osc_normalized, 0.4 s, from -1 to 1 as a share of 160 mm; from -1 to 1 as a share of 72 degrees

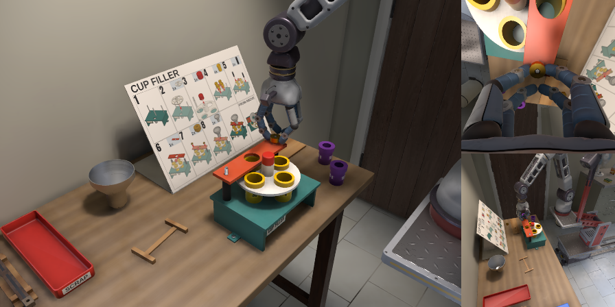R 727 133 163, 0 0 -100, 98 21 0, 19, tips 18 -18 147, 18 17 147, -18 7 143, -18 -9 144. Base. Camera 236 836 657, 57 -61 -55, -74 -68 -1

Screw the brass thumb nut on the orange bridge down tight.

[-0.091, 0.026, 0.000, -0.004, -0.002, -0.673, 0.93, 0.000, 0.000, 0.000, 0.000, 0.000, 0.000, 0.000, 0.000, 0.000, 0.000, 0.000, 0.000, 0.000, 0.000, 0.000]
